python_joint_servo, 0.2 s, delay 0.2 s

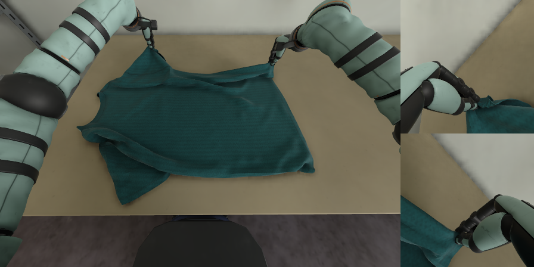R joints 84 62 -45 82 77 -79 61, 740 -270 58, 14 1 -99, 99 0 14, 0, tips 12 33 104, 18 42 105, 3 39 104. L joints 98 41 -47 54 71 -77 53, 812 190 79, 14 0 -99, -99 0 -14, 0, tips 10 -36 104, 18 -40 105, 2 -42 107. Torso joints 92. Base. Head 0 40. Camera 258 -1 363, 49 0 -87, 0 -100 0
right.servo_j([1.468, 1.080, -0.782, 1.433, 1.340, -1.373, 1.061])
right.gripper.move(0.000)
right.move_thumb(0.012, 0.033, 0.104)
right.move_index(0.018, 0.042, 0.105)
right.move_middle(0.003, 0.039, 0.104)
left.servo_j([1.708, 0.722, -0.816, 0.935, 1.243, -1.346, 0.922])
left.gripper.move(0.000)
left.move_thumb(0.010, -0.036, 0.104)
left.move_index(0.018, -0.040, 0.105)
left.move_middle(0.002, -0.042, 0.107)
torso.move(0.092)
base.move(0.000, 0.000, 0.000)
head.move(0.000, 0.698)

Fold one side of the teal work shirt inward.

right.servo_j([1.470, 1.077, -0.781, 1.424, 1.340, -1.370, 1.055])
right.move_thumb(0.017, 0.066, 0.084)
right.move_index(0.014, 0.016, 0.090)
right.move_middle(0.004, 0.029, 0.098)
left.servo_j([1.711, 0.709, -0.821, 0.907, 1.224, -1.327, 0.909])
left.move_thumb(0.018, -0.071, 0.084)
left.move_index(0.015, -0.018, 0.092)
left.move_middle(0.005, -0.026, 0.098)
